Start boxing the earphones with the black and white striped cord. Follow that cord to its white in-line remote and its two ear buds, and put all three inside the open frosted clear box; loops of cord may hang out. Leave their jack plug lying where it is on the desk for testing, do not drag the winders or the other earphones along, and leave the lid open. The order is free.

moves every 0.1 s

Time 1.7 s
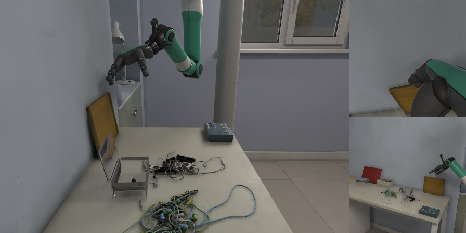C519 R454530465497561421403517517119t521486652i530630654m506630655

hold
Ri499500500m500498500
Ri497500500m500476498
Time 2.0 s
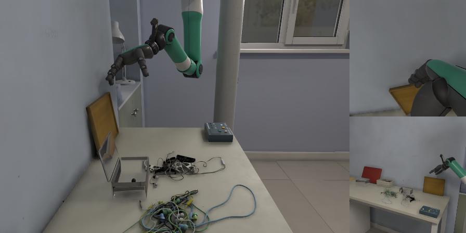C519 R454530465497561421403517517119t521486652i529630654m506629654

Ri494500500m501446482
Ri493500499m502433454
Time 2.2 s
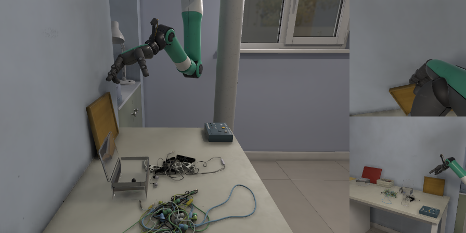C519 R454530465497561421403517517110t521486652i527630653m506604651

Rm502450448
Rm502478462
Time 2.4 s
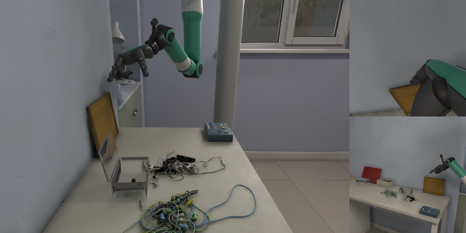C519 R454530465497561421403517517085t521486652i522626654m508557607

hold
Rm501498492
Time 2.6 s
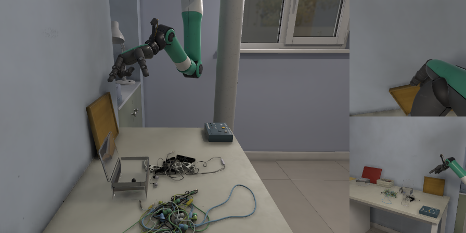C519 R454530465497561421403517517084t521486652i522625654m508555598

Ri499499500m500499494
R505503499t500506501i499494500
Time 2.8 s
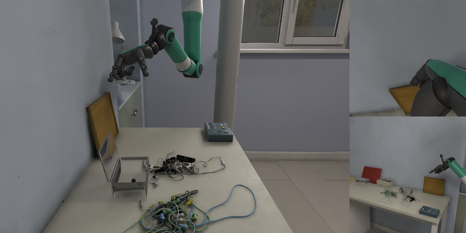C519 R455530464497561421403517517082t521486652i522623655m509554594

R513507496502499500500t500511501i499489500
R522512493503498501500t500513501i500491499
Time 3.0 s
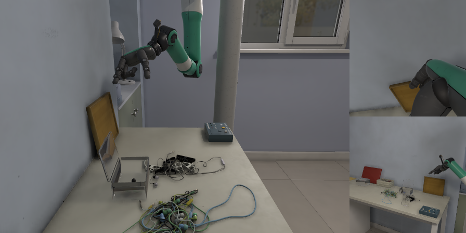C519 R458532463497562422403516516070t522494653i521615656m508554593

R529516491503497501500t500513500
R533518490504497500500t500512500i500495499
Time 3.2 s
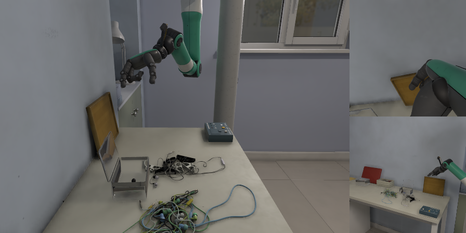C519 R465536461498564424402515515060t522502653i521611655m508554593

R534518489504497500500t500512499i500490496
R534519489504497500500t500511495i501487490
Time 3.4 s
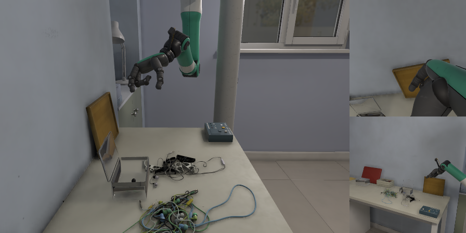C519 R473540459500567426402514514049t522510653i521604653m508554593

R534519490504497500500t501512487i502487484
R534518490504497500500t502511483i503489485
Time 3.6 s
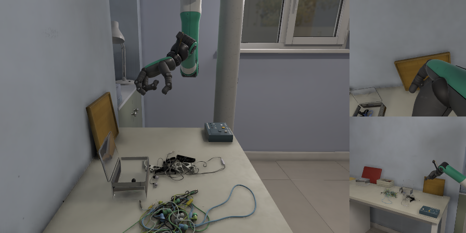C519 R481545457500569428402513512036t522518645i523595642m508554593

R534518489504496500500i503490490
R534519489505496500500t501509491i502490496
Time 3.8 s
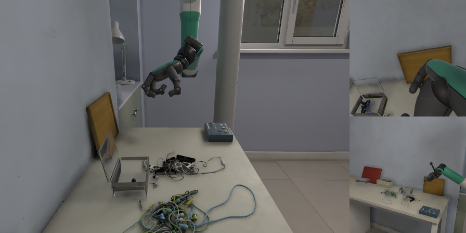C519 R488549454502571430401512510028t524523636i525589635m508554593

R534519490505497500500t501510496i501494499
R534519490504497500500t500511498i500495500
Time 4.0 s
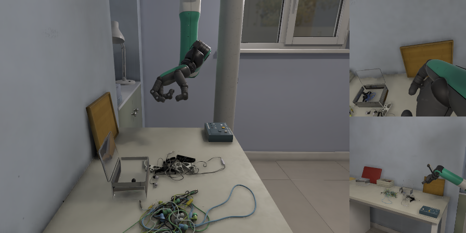C519 R494552453502573432401512509021t524528634i526585635m508554593

R534518489504497500500i500497500
R534518489504497500500t500502500i500497500
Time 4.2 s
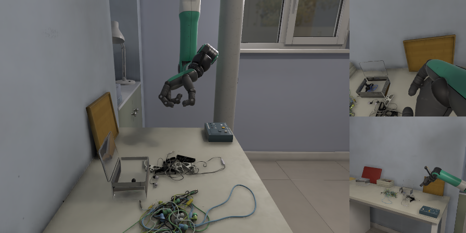C519 R504558450503576435401511508014t524534633i526582635m508554593

R534518490504496500500
R534519490505496500500t500501500
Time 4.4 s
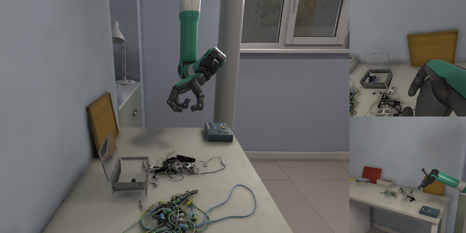C519 R509561448504577436401510506014t524534633i526581635m508554593

R534519489505497500500t500499500i500499500
R534519489504497500500t501502499i501496499m500500497
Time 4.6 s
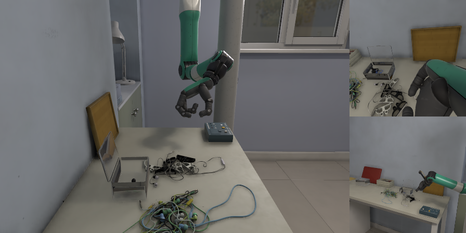C519 R519566445505580440400509504013t524534633i526581635m508554593

R534518490504497500500t500500499i500499500m500501500
R534518490505497500500t500503499i500498499m500500499
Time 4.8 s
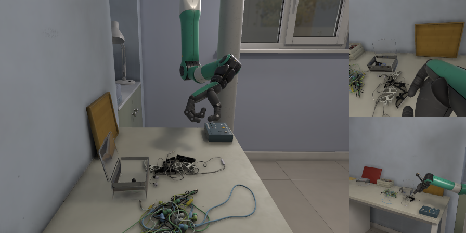C519 R526570443505582442400508502012t524535633i526579635m508554592

R534518490505496500500t500501501i500502501m500500502
R529515491504497499500m500500501
